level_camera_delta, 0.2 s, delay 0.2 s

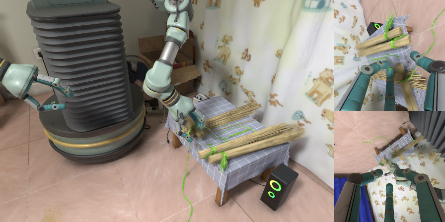R -304 305 533, 73 64 24, 37 -67 65, 36, tips 0 -26 147, 22 13 147, -22 13 147. L 114 482 612, 64 77 0, -65 55 -52, 36, tips 0 60 146, 8 -3 146, -9 -3 146. Camera 834, -1 56 83, 100 2 0

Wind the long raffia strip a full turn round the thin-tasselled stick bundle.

R500500500500500500501t500500500i500500500m500500500 L508433502473471513484t500500500i495501498m505501498
